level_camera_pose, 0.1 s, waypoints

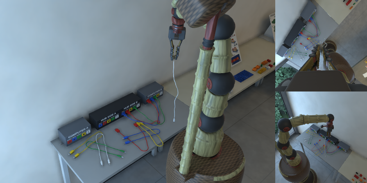R 236 863 1478, 0 100 1, 99 0 -12, 10. Base. Camera 1423, 2 61 79, 100 -3 0
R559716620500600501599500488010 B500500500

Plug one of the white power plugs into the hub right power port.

R561716623501600501599499512007
